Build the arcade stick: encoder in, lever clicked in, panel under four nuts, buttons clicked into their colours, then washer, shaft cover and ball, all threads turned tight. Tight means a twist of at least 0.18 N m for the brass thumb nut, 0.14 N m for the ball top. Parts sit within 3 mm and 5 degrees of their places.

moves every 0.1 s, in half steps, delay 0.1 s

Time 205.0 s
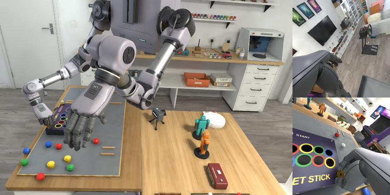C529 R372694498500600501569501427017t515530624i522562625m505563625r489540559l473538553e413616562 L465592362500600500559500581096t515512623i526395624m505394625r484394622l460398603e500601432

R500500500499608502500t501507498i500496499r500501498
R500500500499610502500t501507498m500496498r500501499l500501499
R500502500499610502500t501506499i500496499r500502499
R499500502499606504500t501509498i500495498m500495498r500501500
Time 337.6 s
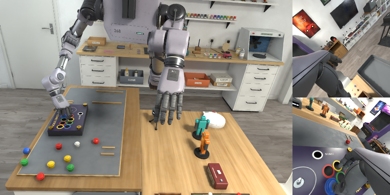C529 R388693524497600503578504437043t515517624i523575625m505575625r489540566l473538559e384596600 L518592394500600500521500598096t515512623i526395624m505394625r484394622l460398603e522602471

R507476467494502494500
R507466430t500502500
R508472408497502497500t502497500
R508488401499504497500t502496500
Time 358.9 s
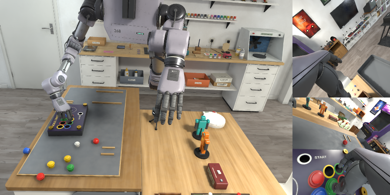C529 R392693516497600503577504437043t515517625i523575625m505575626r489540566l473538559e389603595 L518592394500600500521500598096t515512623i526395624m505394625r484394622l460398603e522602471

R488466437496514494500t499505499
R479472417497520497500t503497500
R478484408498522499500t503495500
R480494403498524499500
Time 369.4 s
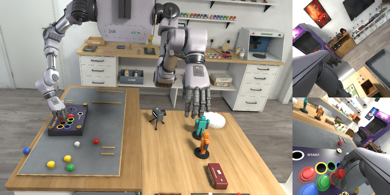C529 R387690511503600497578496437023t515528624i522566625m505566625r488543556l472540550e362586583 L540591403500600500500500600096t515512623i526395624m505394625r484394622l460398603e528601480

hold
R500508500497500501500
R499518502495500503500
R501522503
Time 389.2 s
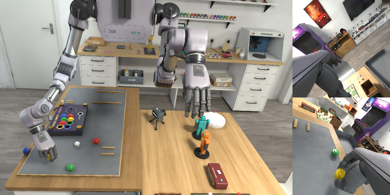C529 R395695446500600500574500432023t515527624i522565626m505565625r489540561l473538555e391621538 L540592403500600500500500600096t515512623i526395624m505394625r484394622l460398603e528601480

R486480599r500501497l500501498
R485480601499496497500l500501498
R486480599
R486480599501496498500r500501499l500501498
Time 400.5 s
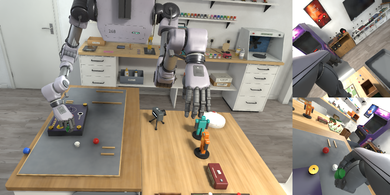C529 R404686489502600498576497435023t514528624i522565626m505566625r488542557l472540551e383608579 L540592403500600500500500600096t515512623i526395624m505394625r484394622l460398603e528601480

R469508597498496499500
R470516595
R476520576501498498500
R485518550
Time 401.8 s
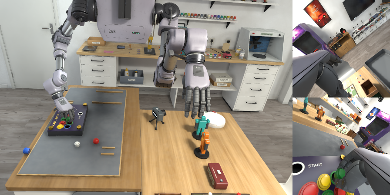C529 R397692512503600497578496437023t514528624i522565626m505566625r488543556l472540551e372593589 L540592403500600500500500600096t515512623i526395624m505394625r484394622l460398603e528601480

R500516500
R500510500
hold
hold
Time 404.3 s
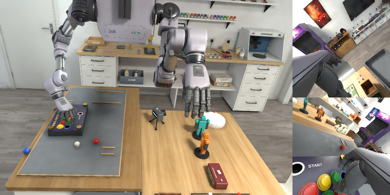C529 R397691512503600497578496437041t515519624i523575625m505575625r489540566l473538559e372592590 L540592403500600500500500600096t515512623i526395624m505394625r484394622l460398603e528601480

R512500489501500503500
R523500480503500503500
R529506476505500504500
R524512479505500504500
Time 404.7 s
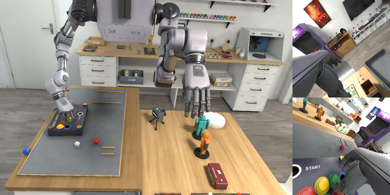C529 R400691510501600498578498437041t515519624i523575625m505575625r489540566l473538559e379598590 L540591403500600500500500600096t515512623i526395624m505394625r484394622l460398603e528601480

R515518486
R506522496
R500528500
R501532503t499504501
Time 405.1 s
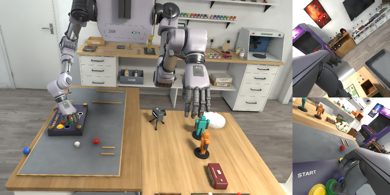C529 R403693507499600501578501437044t517516624i523575625m505575625r489540566l473538559e385602588 L540592403500600500500500600096t515512623i526395624m505394625r484394622l460398603e528601480

R503532505t498504501
Rt496505501
Rt496505501
Rt496506501
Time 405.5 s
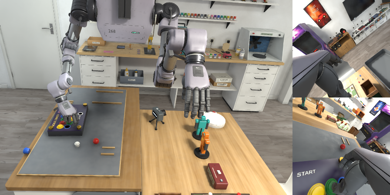C529 R402693507497600503577504437043t517516624i523575625m505575625r489540566l473538559e386603588 L540592403500600500500500600096t515512623i526395624m505394625r484394622l460398603e528601480

R503528505t497502501i500498500m500499500
R503508505t498504501i500497500m500497500
R504488499494500492500
R515470467494508494500t499504500
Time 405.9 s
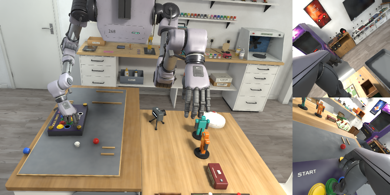C529 R403693507497600503577504437041t516517624i523573625m505573625r489540566l473538559e385602589 L540592403500600500500500600096t515512623i526395624m505394625r484394622l460398603e528602480

R528460429495518496500t500508498i500495499m500496499r500500499
R538474407497526497500t500501500i500500499m500500501r500500501
R538494401498528499500i500501500r500500501
R534520406500526500500m500502501
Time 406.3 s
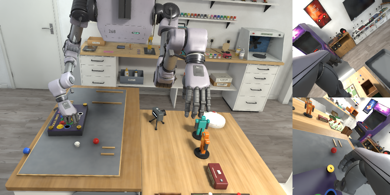C529 R408687495500600500569500428030t515524624i522569625m505570625r489540565l473538559e391608585 L540591403500600500500500600096t515512623i526395624m505394625r484394622l460398603e528601480

R533538414500524500500
R527540431497520501500
R520530452497514501500
R508516477
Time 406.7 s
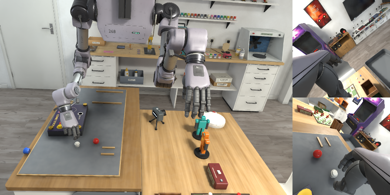C529 R415693476500600500555500417035t515521624i523572625m505572626r489540566l473538559e410620571 L540591403500600500500500600096t515512623i526395624m505394625r484394622l460398603e527601480

R501506492500502500500
hold
hold
hold
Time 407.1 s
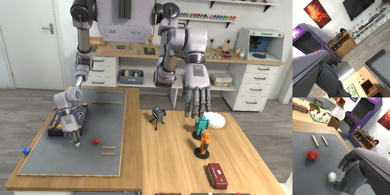C529 R416695473500600500553500415035t515521624i523572625m505572626r489540566l473538559e412622568 L540591403500600500500500600096t515512623i526395624m505394625r484394622l460398603e528601480

R505510504
R509522505
R511532506
R507538504
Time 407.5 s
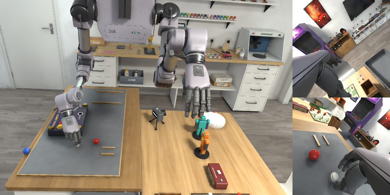C529 R417698474500600500553500415035t515521624i523572625m505572626r489540566l473538559e414622568 L540591403500600500500500600096t515512623i526395624m505394625r484394622l460398603e528601480

R503534503
R500524500
R500514500
hold
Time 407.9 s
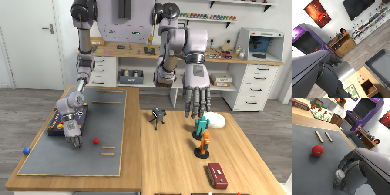C529 R418705474500600500553500415035t515521624i523572625m505572626r489540566l473538559e415622566 L540591403500600500500500600096t515512623i526395624m505394625r484394622l460398603e528601480

hold
hold
Rt500504500i500497500m500495499
Rt500506500i500496500m500494499
Rt500506500i500495500m500494500
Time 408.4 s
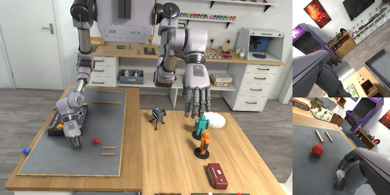C529 R418705474500600500553500415029t515525625i522569625m505568625r489540566l473538559e415623565 L540591403500600500500500600096t515512623i526395624m505394625r484394622l460398603e528601480

Rt500505500i500495500m500495500
Rt500505500i500495500m500495500
Rt500504500i500495500m500495500
Rt500499500i500495500m500500499
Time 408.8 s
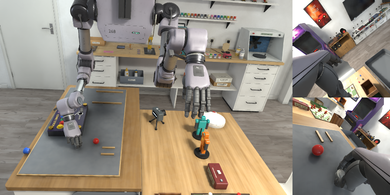C529 R418705474500600500553500415020t515529625i522564625m505563626r489540566l473538559e415623565 L540592403500600500500500600096t515512623i526395624m505394625r484394622l460398603e528601480

Rt500503499i500499500m500499499
Rt501510498i500498499m500497499r500500498l500500499
R500498500t501514496i500497498m500495498r500500497l500500497
R500484500t501510497m500495498r500500497
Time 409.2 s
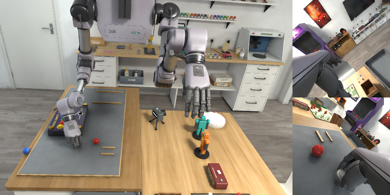C529 R418705474500600500553500415018t515531624i522563625m505563625r489540565l473538559e415623565 L540592403500600500500500600096t515512623i526395624m505394625r484394622l460398603e528601480

R496466499500502500500i500495499m500494498r500500497l500500498
R480448489500510500500t500508498r500500497l500500498
R463438479498518499500r500500497l500500498
R448440474497526501500
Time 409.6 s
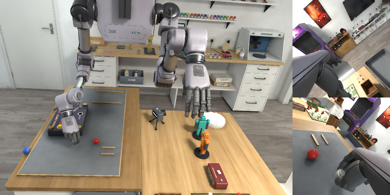C529 R414694472500600499546499411017t515531624i522563625m505563625r489540561l473538555e412621568 L540591403500600500500500600096t515512623i526395624m505394625r484394622l460398603e528601480

R444448471498528499500t501511497i500495498m500494498r500501497l500501498
R454458474498524499500t501512497i500494498l500501498
R468472483498516499500t501513496m500493497r500501498l500501498
R485488493500508500500r500501498l500501498
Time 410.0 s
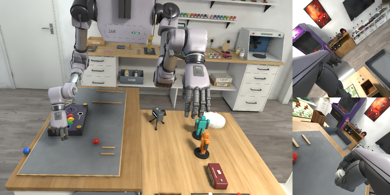C529 R405686467501600498532498405016t515531624i522562625m505562625r488541558l473539553e406620568 L540591403500600500500500600096t515512623i526395624m505394625r484394622l460398603e528601480

hold
R501500498t501512497r500501499l500501499
hold
B500500499
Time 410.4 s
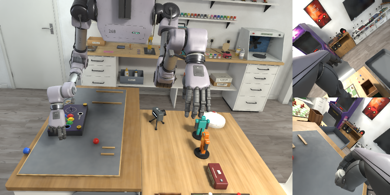C529 R404685466501600498530498405016t515531624i522562625m505562625r488542556l472540551e404620568 L540592403500600500500500600096t515512623i526395624m505394625r484394622l460398603e528601480

B498503493
B495508482
B491514468
B488519456
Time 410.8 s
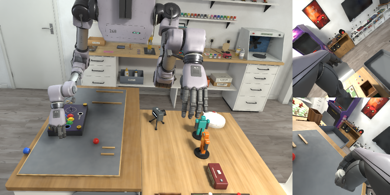C529 R403685472500600498525498403016t515531624i522562625m505562625r488542556l472540551e408620574 L535591402500600500505500600096t515512623i526395624m505394625r484394622l460398603e527601479

B485524445
B483527436
R502500501499502502500 B482530429
R500500500 B481532426
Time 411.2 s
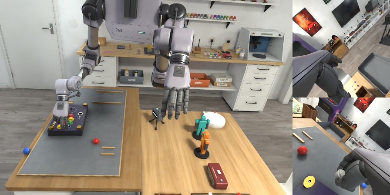C529 R401685494500600498506498400016t515531624i522562625m505562625r488542556l472540551e426620592 L518592400500600500524500597096t515512623i526395624m505394625r484394622l460398603e524601478

R501500498500500500500 B480534424
B481533426
R500500500 B481531427
B483528434
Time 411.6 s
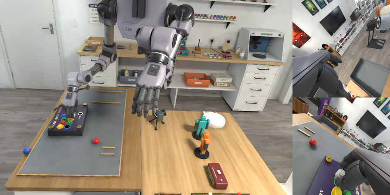C529 R405685520500600498484498401016t515531624i522562625m505562625r488542556l472540551e451620611 L498591402500600500545500589096t515512623i526395624m505394625r484394622l460398603e521601476

B485524443
B488520453
B491515464
B494510477
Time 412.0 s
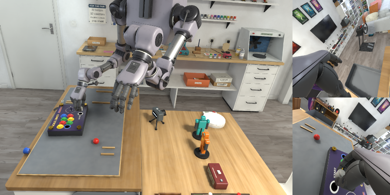C529 R410685535499600498470498405016t515531624i522562625m505562625r488542556l472540551e466620618 L486592406500600500557500582096t515512623i526395624m505394625r484394622l460398603e520601476

B497504490
hold
hold
hold
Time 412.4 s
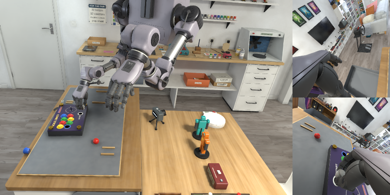C529 R411685538499600498467498405016t515531624i522562625m505562625r488542556l472540551e472620620 L484592407500600500559500581096t515512623i526395624m505394625r484394622l460398603e519601476

hold
hold
R491510501500504500500
R483520501497508501500
R479522499497510501500
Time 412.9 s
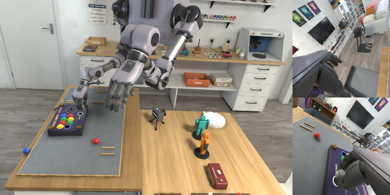C529 R410687538499600498465498406016t515531624i522562625m505562625r488542556l472540551e471621619 L484592407500600500559500581096t515512623i526395624m505394625r484394622l460398603e519601476

R481520500497510501500
R487514500497506501500
hold
R500500500500502500500
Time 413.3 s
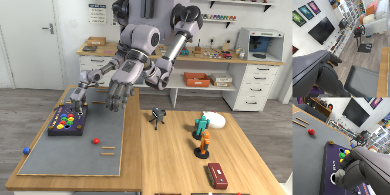C529 R407690538498600496460496408016t515531624i522562625m505562625r488542556l472540551e470621618 L484592407500600500559500581096t515512623i526395624m505394625r484394622l460398603e519601476

hold
hold
hold
R501510503502500501500
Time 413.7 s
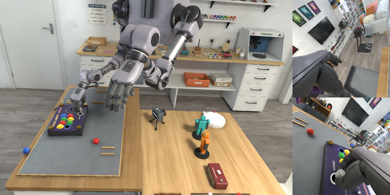C529 R407690538498600496460496409016t515531624i522562625m505562625r488542556l472540551e470621618 L484592407500600500559500581096t515512623i526395624m505394625r484394622l460398603e519601476

R503520503504500501500
R504522501
R502518501
hold
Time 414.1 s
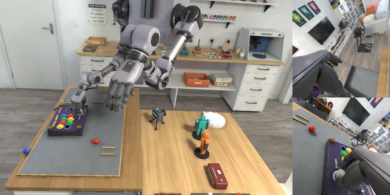C529 R407694538498600498460497409016t515531624i522562625m505562625r488542556l472540551e471622616 L484592407500600500559500581096t515512623i526395624m505394625r484394622l460398603e519601476

hold
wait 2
R500502500t501509498i500496499m500495499r500501500
Rt500503499i500498499m500498499r500501500
Rt500499500i500501500m500500499r500499500
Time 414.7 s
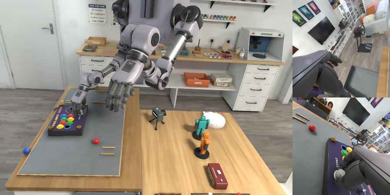C529 R407695538498600498460497409017t515531624i522563625m505563625r488543556l472540551e471622616 L484592407500600500559500581096t515512623i526395624m505394625r484394622l460398603e519601476

Rm500501500r500499500
Ri500501500m500501500
Rt500499500i500501500m500501500
Rt500497500i500503500m500503500
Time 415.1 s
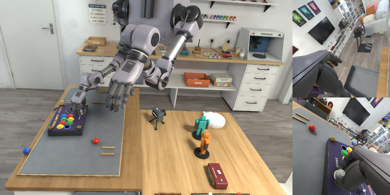C529 R407695538498600498460497409020t515529624i522564625m505564625r488542556l472540551e471622616 L484592407500600500559500581096t515512623i526395624m505394625r484394622l460398603e519601476

Rt500492500i501507500m500508500r500499503l500499502
Rt500491500r500499505l501498505
Rt500492500m500504500r500499505l501498505
Rt500495500r500499506l500499505
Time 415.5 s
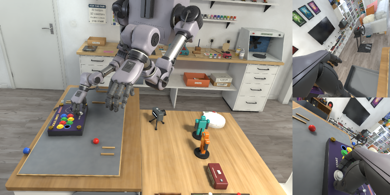C529 R407695538498600498460497409036t515521624i523571625m505572625r489541561l473538555e471622616 L484592407500600500559500581096t515512623i526395624m505394625r484394622l460398603e519601476

Rr500499505l500500504
R500498500
R500492500
R500486500t500502500
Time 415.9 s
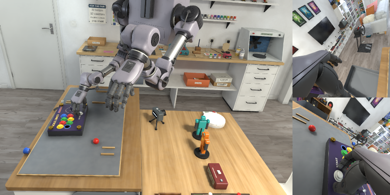C529 R407694538498600498460497409038t515518624i523571625m505572625r489540566l473538559e471622616 L484592407500600500559500581096t515512623i526395624m505394625r484394622l460398603e519601476

R500484500t500503500
R498484499t500503500
R498490499
R500496500
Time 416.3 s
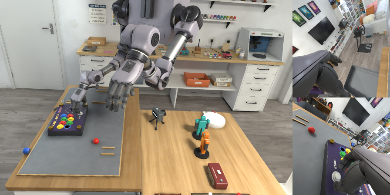C529 R407691538498600498460497409035t515521624i523571625m505572625r489540566l473538559e471621617 L484592407500600500559500581096t515512623i526395624m505394625r484394622l460398603e519601476

hold
hold
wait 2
R492500485
R486500472503500497500
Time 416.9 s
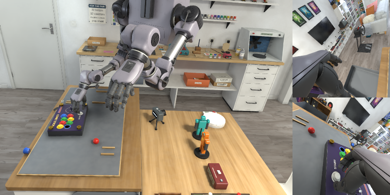C529 R407691538498600498460497409035t515521624i523571625m505572625r489540566l473538559e471621618 L484592407500600500559500581096t515512623i526395624m505394625r484394622l460398603e519601476

R484504467
R486512472503500497500
R492520485
R497522495
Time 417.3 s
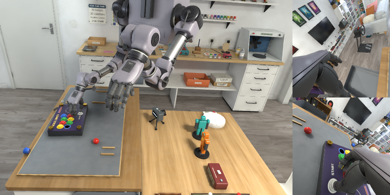C529 R404692532500600500460500409039t515517624i523571625m505572625r489540566l473538559e468624609 L484591407500600500559500581096t515512623i526395624m505394625r484394622l460398603e519601476

R503530503t500505500
R505534504t499507500
R506534506t499510500
Rt498512500
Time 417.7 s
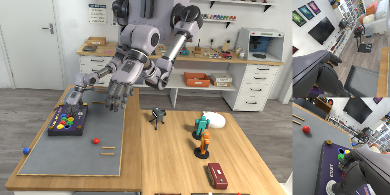C529 R403693531500600502459502409042t516514624i523571625m505572625r489540566l473538559e467624607 L484592407500600500559500581096t515512623i526395624m505394625r484394622l460398603e519601476

Rt498513499
Rt498515499
R508530507t498516499
R506518506t498516499
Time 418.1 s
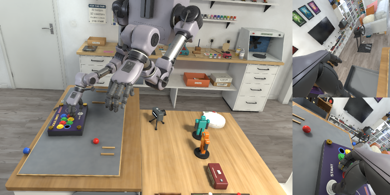C529 R403693531501600503459503409040t516516625i523571625m505572625r489540566l473538559e467624607 L484592407500600500559500581096t515512623i526395624m505394625r484394622l460398603e519601476

R507502504t498517499
R504486501t498516498
R499474497
R497480501t501497500
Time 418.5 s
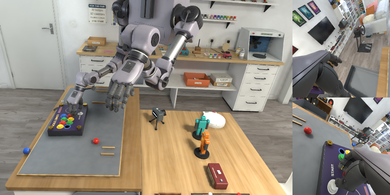C529 R404690532500600501460501409024t513533623i523571625m505572625r489540566l473538559e468624610 L484591407500600500559500581096t515512623i526395624m505394625r484394622l460398603e519601476

R501494503t501490501
Rt501490501
hold
Ri500501500
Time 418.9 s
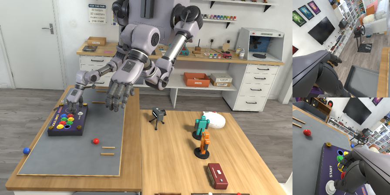C529 R404689532500600500460500409033t515523624i523571625m505572625r489540566l473538559e468623610 L484591407500600500559500581096t515512623i526395624m505394625r484394622l460398603e519601476

Rt500495501i500505502m500496498
Rt500486502i501516503m500483487
Rt500475501i502525501m500474469
Rt500472498i502525497m500478461
Rt501480497i502516497m500491470
